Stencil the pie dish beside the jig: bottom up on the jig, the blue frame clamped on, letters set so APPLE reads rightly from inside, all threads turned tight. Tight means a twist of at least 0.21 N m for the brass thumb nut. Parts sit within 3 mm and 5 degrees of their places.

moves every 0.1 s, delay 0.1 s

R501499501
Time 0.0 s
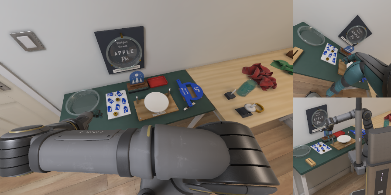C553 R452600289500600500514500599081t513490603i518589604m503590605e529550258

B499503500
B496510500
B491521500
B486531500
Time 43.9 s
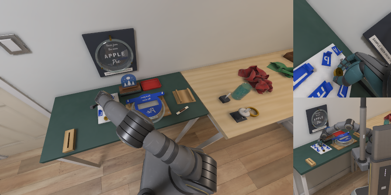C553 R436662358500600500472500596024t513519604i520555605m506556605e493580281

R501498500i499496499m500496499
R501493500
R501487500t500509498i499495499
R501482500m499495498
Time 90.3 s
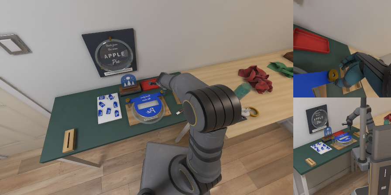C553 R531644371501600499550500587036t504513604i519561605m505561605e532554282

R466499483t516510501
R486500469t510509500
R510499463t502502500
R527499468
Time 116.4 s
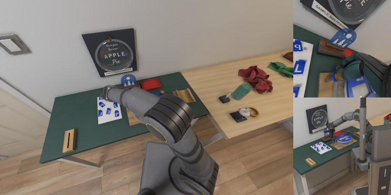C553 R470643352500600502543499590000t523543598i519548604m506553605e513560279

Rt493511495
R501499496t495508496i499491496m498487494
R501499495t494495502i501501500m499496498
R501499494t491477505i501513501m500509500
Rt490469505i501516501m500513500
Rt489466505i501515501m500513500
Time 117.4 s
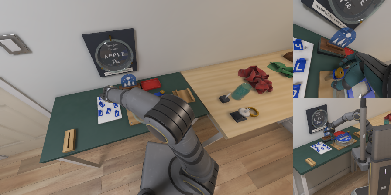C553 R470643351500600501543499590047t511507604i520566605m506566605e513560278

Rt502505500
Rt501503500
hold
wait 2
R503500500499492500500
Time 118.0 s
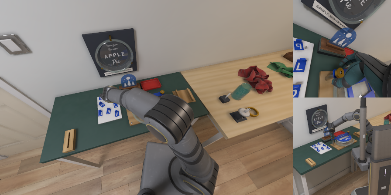C553 R470643351500600501543499590041t513513604i520566605m505566605e513560278

R504500500498483500500
R504500500498473500500
R503500501499467500500
R502500501500464500500
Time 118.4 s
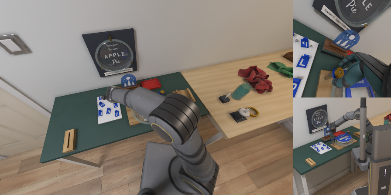C553 R471644351500600500526500597041t513513604i520566605m505566605e516558278

R502499500500463500500
R501499500500466500500
R501499500501471501500t500503500i500497500m500497500
R501499500501480501500t500508500i500492500m500492500
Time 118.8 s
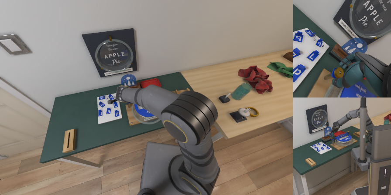C553 R471644351501600500488501599041t513513604i520566605m505566605e522555277

Rt500512500i500488500m500488500
Rt500511500i500489500m500489500
R501499501t500504499i500498499m500498499
Rt501512496i499497498m500496497
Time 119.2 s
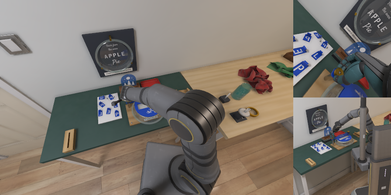C553 R471644351500600501474499597023t513521605i520555606m505556606e525554277

Rt502521493i499492497m499491496
Rt503524491i499490497m499489496
Rt503526490i498489496m499488495
Rm500489495
hold
Ri499489497
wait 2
R501499501500506500500
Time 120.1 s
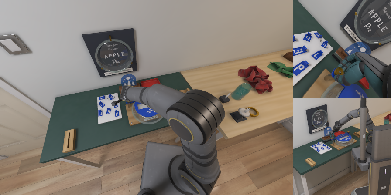C553 R471644351500600500474500597020t512523604i520555605m505556604e525554277

R501499501499512500500
R501499501499516500500
R501499501500517500500
R501499501500517500500
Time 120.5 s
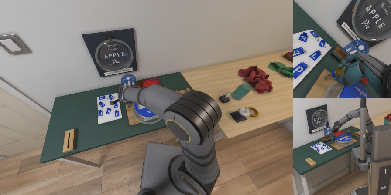C553 R471644351500600500485500599020t511523604i520555605m505556604e523555277

R501499501500516500500
R502499501500515500500
R502499501500514500500t509525490
R502499501500514500500
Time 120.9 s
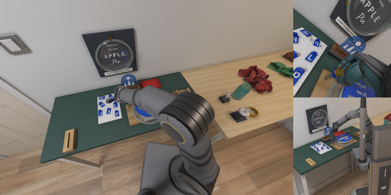C553 R471644351500600500502500600019t508524604i520554605m505556605e521556277

R502499501500513500500
R503499501500512500500
R503499501500511500500
R503499501500511500500
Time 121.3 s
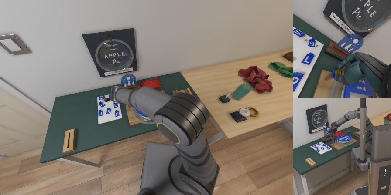C553 R471644351499600500515500599018t513525604i520553604m505557605e519557277

R504499500500511500500
R504499500500509500500m499486495
R504499500500507500500
R504499501500505499500
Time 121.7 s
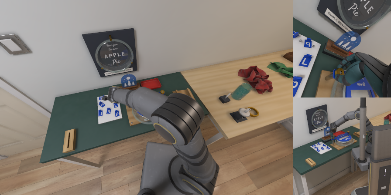C553 R471644351499600500525500597018t512525603i520553604m506557605e517557277

R504499501500505499500
R504499501499505499500
R504499500499505500500
R504500500499504500500
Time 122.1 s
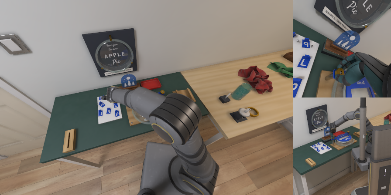C553 R471644351500600500529500596017t511525603i520552604m506557605e516558278

R505500500500504500500
R505499500500504500500
R505499500500505500500t508523491m499485494
hold
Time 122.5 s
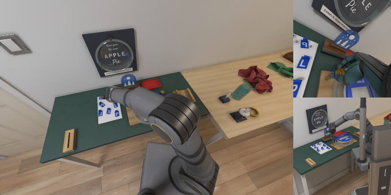C553 R471644351499600500532500595017t511525603i520552604m506558605e516558278

R504499500500505499500
hold
hold
hold
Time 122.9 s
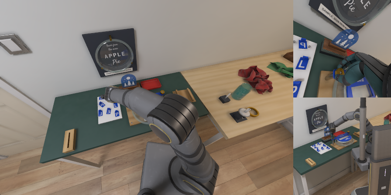C553 R471644351500600500535500594017t512525603i520552604m506558605e515559278

R505500500499501500500
hold
hold
hold
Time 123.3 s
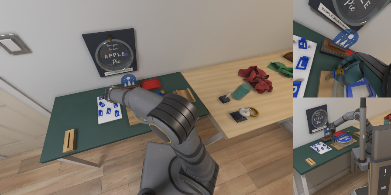C553 R471644351500600500535500594017t512525603i520552604m506558605e515559278

R501499500500500500500
hold
hold
hold
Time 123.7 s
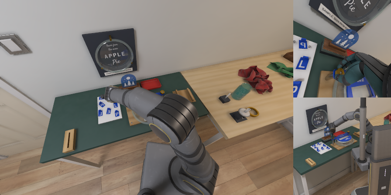C553 R470644351500600500535500594017t512525603i520552604m506558605e515559278

R501499500500500500500
hold
Rm499484493
hold
Rt507521492m499485493
R503499500t504511497i499496499m500493497
R505499500500502500500t499500500i500501500m500500501
Rt500499500m500501500
R505499500t500499500i500502500m500501500
Rt500499500i500502500m500502500
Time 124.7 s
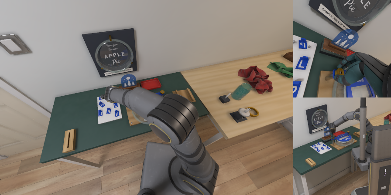C553 R471643351500600500535500594021t513523604i520554605m506559606e515559278

R503499500499501500500t500498500i500503500m500503500
Rt500490500i500509500m500508500
Rt500489500i499511500m500506500
Rt500493500i499508500m500503500
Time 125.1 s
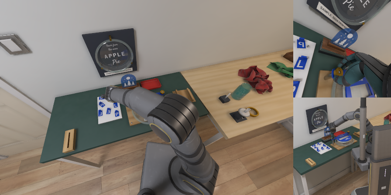C553 R471643351500600500536500593029t513519604i521559605m506563605e515559278

Rt500498500i500502500
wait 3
R501500500
hold
R501501501
hold
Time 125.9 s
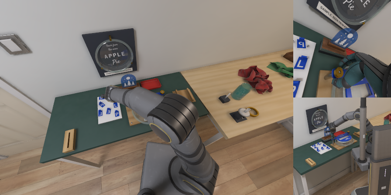C553 R471643351500600500536501593041t513513604i520565605m506566605e515559278

R501500501
hold
R501499500
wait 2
R502499500
Rt500503501i500498501m500497500
Rt500509501i500492501m500491500
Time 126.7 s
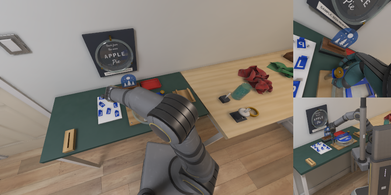C553 R471644351500600500536501593040t513513604i520565605m506566605e515559278

Rt500512500i500488500m500488500
Ri500491500m500491500
Rt500508498i499495499m500496499
Rt501517494i498492497m499492496
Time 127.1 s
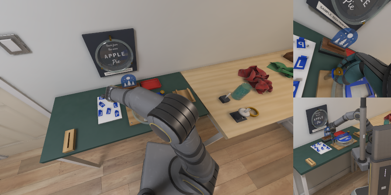C553 R471644351500600500536501593021t513523604i520555605m505556606e515559278

Rt503527489i498487495m499487493
Rt503527489
Rt503527489i498486496m500485494
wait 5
R502499500501506500500
R502499500501512500500
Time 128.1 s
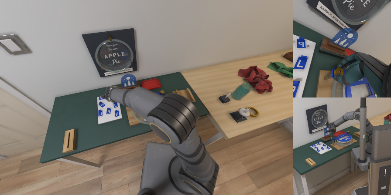C553 R471644351500600500536500593019t513524604i521554605m507556605e515559278

R502499500500516500500
R502499500500517500500
R502499500500517500500
R502499500500516500500t506528488i497487495m498485493
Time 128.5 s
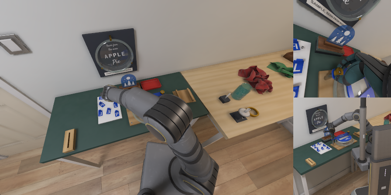C553 R472644351500600500550500586019t511524604i521554605m507556605e513560279

R502499499500516500500
R503499499500515500500
R503499499500514500500
R502499500500512500500t509527489
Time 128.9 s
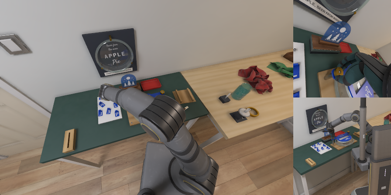C553 R472644351500600500564500577018t509524604i521555605m506555605e510563280

R502499500499511500500
R502499500499511500500
R502499500500511500500t510527489i497486495m499487495
R501499500500511500500
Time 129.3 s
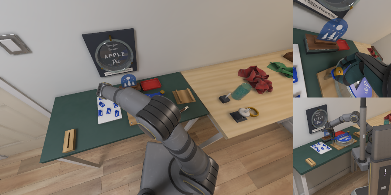C553 R472644351500600500572500569018t509524604i521554605m506555605e508565281

R501499500500511500500t512527489
R501499500500511500500
R501499501500509500500
R501499501500507500500t513528488
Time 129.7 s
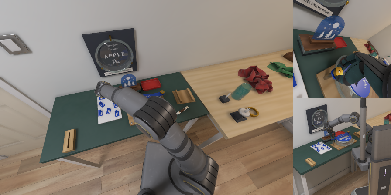C553 R472644351500600500579500561017t508525604i522554605m506555605e506567283

R501499501500505500500
R501499501500504500500
R501499501500504500500t515528488i496486494
R501499500500504501500
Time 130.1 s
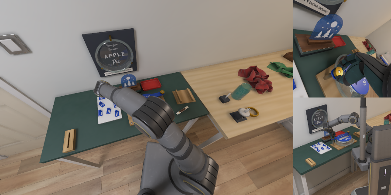C553 R472644351500600500582499557017t508525604i522554605m506555605e505568283

hold
Rt516528487
hold
hold
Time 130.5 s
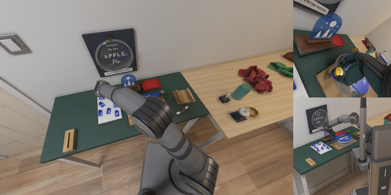C553 R472644351500600500584500555017t508525604i521554605m506555605e505568283

R501498501t510515496i498492498m499493498
Rt500499500i500499500m500499500
Rt500499500i500501500m500501500
Rt500499500i500501500m500502500
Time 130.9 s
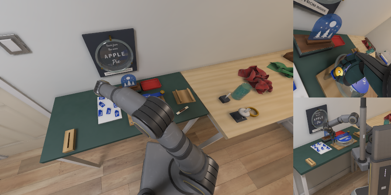C553 R472643351500600500584500555020t507523604i521555605m506556605e505568284

Rt501499500i500502500
Rt501498500i500503500m500502500
Rt503491500i499509500m500508500
Rt505490500
Rt504493500
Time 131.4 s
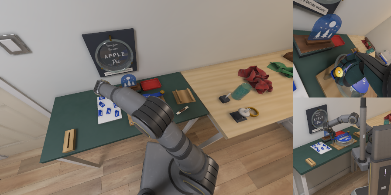C553 R472643351500600500584500554028t508519604i521560605m506560605e505568284

Rt503498500
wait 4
R501500500
hold
R501496500
R501488500
